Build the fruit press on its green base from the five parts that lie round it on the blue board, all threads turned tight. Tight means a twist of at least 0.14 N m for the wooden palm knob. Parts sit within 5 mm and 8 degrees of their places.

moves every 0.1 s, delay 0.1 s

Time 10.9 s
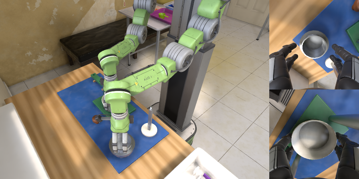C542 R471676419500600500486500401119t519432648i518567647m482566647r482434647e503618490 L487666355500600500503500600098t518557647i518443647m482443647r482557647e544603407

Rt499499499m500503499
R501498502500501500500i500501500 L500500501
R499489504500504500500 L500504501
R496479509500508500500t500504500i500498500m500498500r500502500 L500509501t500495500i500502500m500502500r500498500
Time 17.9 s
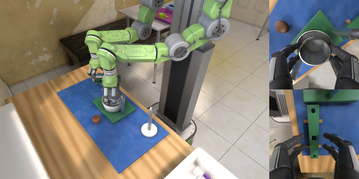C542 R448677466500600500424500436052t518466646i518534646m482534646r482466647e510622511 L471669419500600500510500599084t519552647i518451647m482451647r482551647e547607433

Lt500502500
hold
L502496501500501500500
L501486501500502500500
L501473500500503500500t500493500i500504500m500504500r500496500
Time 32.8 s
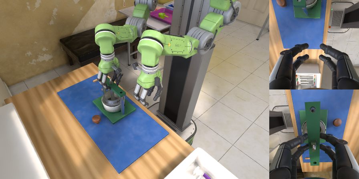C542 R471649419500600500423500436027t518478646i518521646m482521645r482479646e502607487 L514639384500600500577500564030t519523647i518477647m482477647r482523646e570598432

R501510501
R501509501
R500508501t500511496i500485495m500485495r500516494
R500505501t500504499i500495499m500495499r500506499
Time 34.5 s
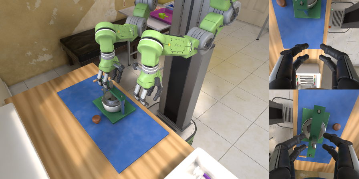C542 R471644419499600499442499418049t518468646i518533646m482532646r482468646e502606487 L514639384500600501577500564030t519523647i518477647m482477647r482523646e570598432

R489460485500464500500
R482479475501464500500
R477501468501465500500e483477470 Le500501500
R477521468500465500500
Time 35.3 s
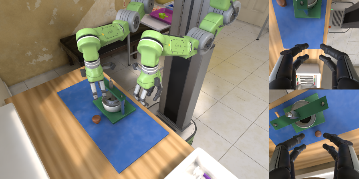C542 R457649399500600501547501412050t518467647i518533646m482533647r482467646e491592468 L514639384500600500577500564030t519523647i518477647m482477647r482523646e570598432

R490547487498466500500
R490544488498474501500
R492539489498483501500
R495530492499492501500
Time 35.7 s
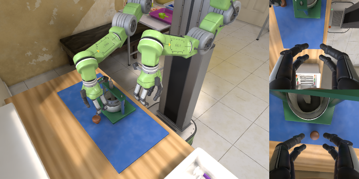C542 R453668394500600501577500436050t518467647i518533646m482533647r482467646e488593462 L514639384500600500577500564030t519523647i518477647m482477647r482523646e570598432

R498521496
R500511500
hold
L501499502
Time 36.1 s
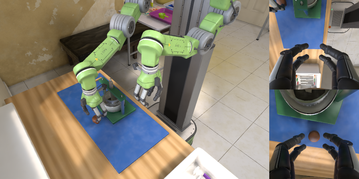C542 R453673393500600501578500438050t518467647i518533646m482533647r482467646e487593460 L514639384500600500577500564030t519523647i518477647m482477647r482523646e570598432

R500499501499500500500
hold
R500500501
R501505501
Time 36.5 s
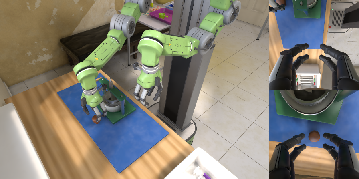C542 R453673392500600500578500438050t518467647i518533646m482533647r482467646e487593460 L514639384500600500577500564030t519523647i518477647m482477647r482523646e570598432

R501510501t500503500i500498501m500497500r500502501
R500514501t500509500i500492501m500491500r500508501
R500515501t500513500i500488500m500488500r500512500
R500513501t500513500i500488500m500487500r500513500
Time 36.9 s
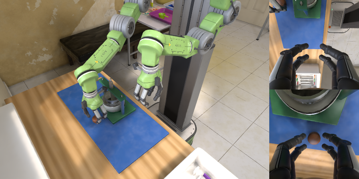C542 R452678392500600500578500438041t518472647i518529647m482529647r482471647e486593459 L514639384500600500577500564030t519523647i518477647m482477647r482523646e570598432

R501510501t500505500i500491500
Rt500505498i500493498m500493498r500507498
Rt500508497i500489496m500489496r500511496
Rt500510497i500489496r500511496
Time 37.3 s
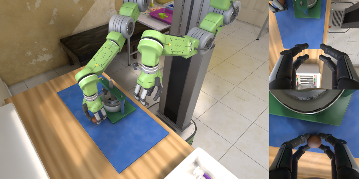C542 R453682392500600500578500438022t518481646i518519646m482519646r482482646e485593458 L514639384500600500577500564030t519523647i518477647m482477647r482523646e570598432

hold
Rt500508497
Rt500507497
R500498502500498500500
R501492502500492500500
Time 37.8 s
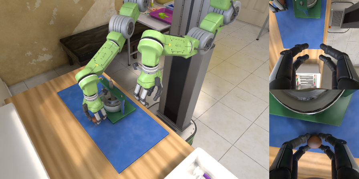C542 R452682392500600500579500438021t519483646i518519646m482518646r482483646e486593458 L514639384500600500577500564030t519523647i518477647m482477647r482523646e570598432

R501485502500484500500
R502476504500475500500
R504469507500467500500t499508497i500489496m500489496
R506466509500464500500t499509497i500487496m500488496r500511496
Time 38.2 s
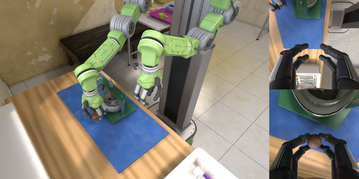C542 R453673394500600500595500468020t519483646i518519646m482518646r482483646e488594462 L514639384500600501577500564030t519523647i518477647m482477647r482523646e570598432

R506466510500463500500t500510496i500486495m500486495r500513495
R506466510500463500500i500485495m500485494r500514495
R507466510501463500500
R507467510501463500500t499510496
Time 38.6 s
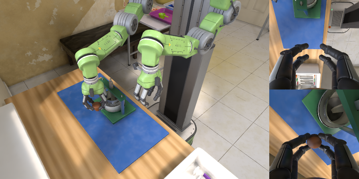C542 R456659397500600499598501521020t519483646i518518646m482517646r482483646e491592467 L514639384500600501577500564030t519523647i518477647m482477647r482523646e570598432

R507467510501462500500m500486495
R507467511501462500500
R507467511501463500500
R507467511501463500500
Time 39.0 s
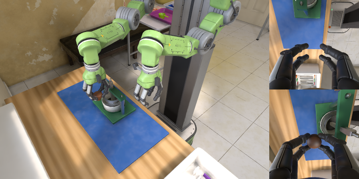C542 R458645401500600499573501569020t519483646i518518646m482518646r482483646e493587471 L514639384500600501577500564030t519523647i518477647m482477647r482523646e570598432

R508468512501463500500
R510469515501463500500
R512472518501462500500
R514478522501462500500e509493517
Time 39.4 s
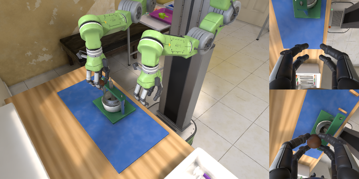C542 R462633406500600499533501594020t519483646i518518646m482518646r482483646e495582475 L514639384500600501577500564030t519523647i518477647m482477647r482523646e570598432

R516486525501465500500e510503519
R517494526501475500500e511508520
R516500524501487499500e510508519
R512504518501495499500e507508513
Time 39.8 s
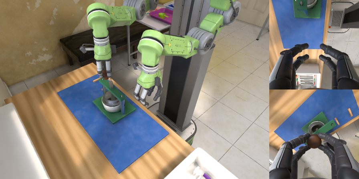C542 R469629417500600499490501599020t519483646i518518646m482518646r482483646e501583486 L514639384500600501577500564030t519523647i518477647m482477647r482523646e570599432

R508506511
Rt499509497i501488496m501489496r501511496
R501501502501500500500t499507498i501491497m501491497r501508497
Ri501491497m501491497r501508497
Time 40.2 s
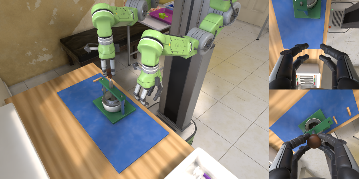C542 R471630419500600500488500599020t519482646i518518646m482518646r482483646e502585488 L514639384500600501577500564030t519523647i518477647m482477647r482523646e570599432

Ri501491497m501491497r501508497
R501500501i501491497m501491497r501509497
R502502501
R502504500
R501505500
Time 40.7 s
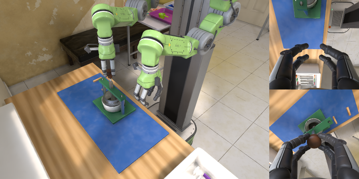C542 R471631419500600500488500599020t518482646i518518646m482518646r482483646e502585488 L514639384500600500577500564030t519523647i518477647m482477647r482523646e570599432

R501505501
R501506501
R501506501
R500505501
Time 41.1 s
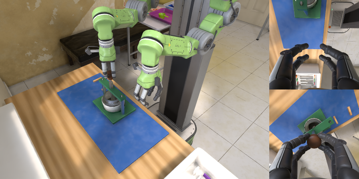C542 R471633419500600500488500599020t518482646i518518646m482518646r482483646e502587488 L514639384500600500577500564030t519523647i518477647m482477647r482523646e570599432

R500504501
R500503501
R501502501
R501502502t500508497i501490497m501490497r501509497
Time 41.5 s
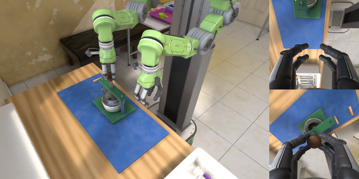C542 R471635419500600500488500599020t518482646i518519646m482518646r482483646e502588488 L514639384500600500577500564030t519523647i518477647m482477647r482523646e570599432

Rt500510496i501488496m501489496r501511496
Rt499511496i501486495m501487495r501513495
Ri501485495m501486495r501513495
R500501501500502500500i501485495m501486495r501513495
R501501501500518500500i501486495m501486495r501513496
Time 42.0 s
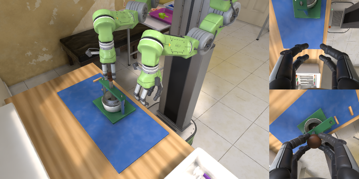C542 R471635419500600500488500599020t519483646i518518646m482518646r482483646e502588488 L514639384500600500577500564030t519523647i518477647m482477647r482523646e570599432

R501501501500539500500i501486495m501486495r501513496
R500501502500551500500
R501501502500555499500i501486495m501486495r501513495
R501500501500555499500
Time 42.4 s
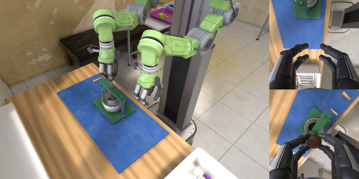C542 R471635419499600500533501594020t518483646i518518646m482518646r482483646e502591488 L514639384500600500577500564030t519523647i518477647m482477647r482523646e570599432

R501500501501555500500i501486495m501486495r501513495
R501501501501555500500i501486495m501486495r501513495
R500501501500555500500i501486495m501486495r501513495
R500500502500554500500i501486495m501486495r501513495
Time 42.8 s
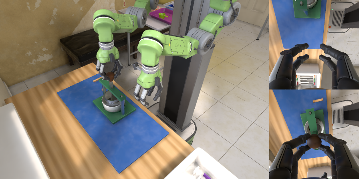C542 R471635419500600500595500532020t518483646i518518646m482518646r482483646e502596486 L514639384500600500577500564030t519523647i518477647m482477647r482523646e570599432

R500501502500554500500i501486495m501486495r501513495
R501501501500554500500i501486495m501486495r501513495
R501500501500554500500i501486495m501486495r501513495
R501500501499555500500i501486495m501486495r501513495
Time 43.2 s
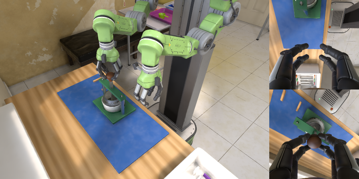C542 R471635419500600500590501456020t518483646i518518646m482518646r482483646e501600485 L514639384500600500577500564030t519523647i518477647m482477647r482523646e570599432

R500501501499554500500i501486495m501486495r501513496
R500500501500554499500i501486495m501486495r501513496
R501500501500554499500i501486495m501486495r501512496
R501501501500554500500i501486495m501486495r501513495
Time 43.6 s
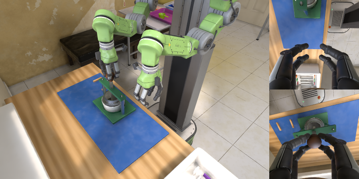C542 R471635419500600500540500408020t518483646i518518646m482518646r482483646e501601485 L514639384500600500577500564030t519523647i518477647m482477647r482523646e570599432

R501500501500554500500i501486495m501486495r501513495
R500500501500555500500i501486495m501486495r501513495
R500501501500555500500t500509497i501488496m501488496r501511496
R500501501500554500500t500504499i500495499m501495499r501505499
